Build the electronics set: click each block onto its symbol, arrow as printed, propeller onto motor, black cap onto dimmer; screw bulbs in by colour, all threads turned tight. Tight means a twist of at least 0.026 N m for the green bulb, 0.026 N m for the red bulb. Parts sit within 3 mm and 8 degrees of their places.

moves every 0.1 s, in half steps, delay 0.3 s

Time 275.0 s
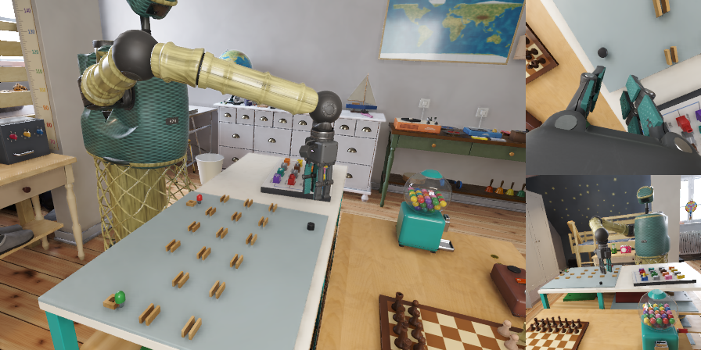C521 R541589444500600500452500588038e423505444

R499512498e502506499
hold
hold
hold
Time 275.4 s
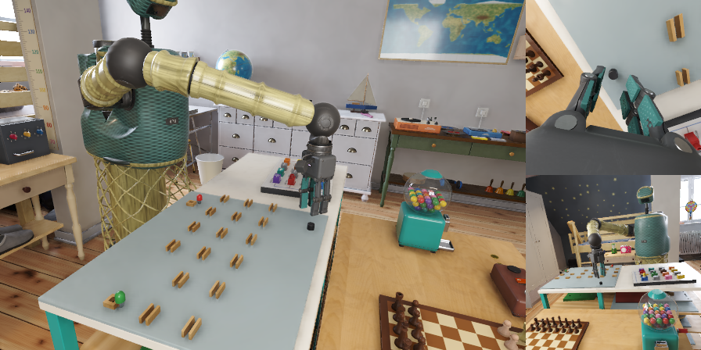C521 R538596435500600500452500588038e421509442

R501498504
hold
hold
R500500500
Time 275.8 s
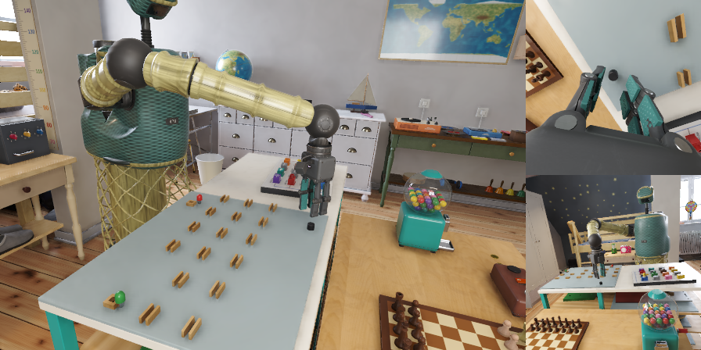C521 R538596435500600500452500588038e421509442

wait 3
R499518498
R501538496
R501548497
R499544498e505526496
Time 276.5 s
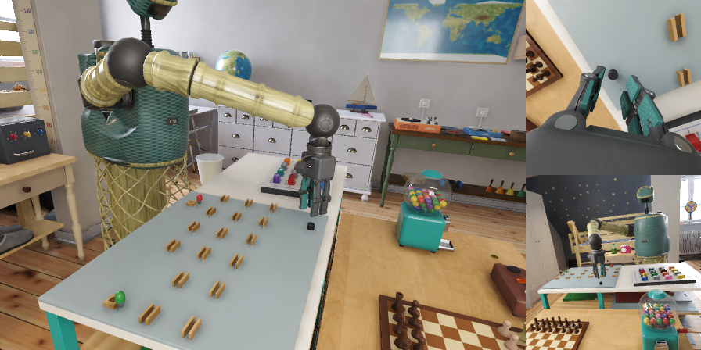C521 R538596436500600500452500588038e421509442

R497530499e501518496
R497518499e501510497
Re502504499
R501502502
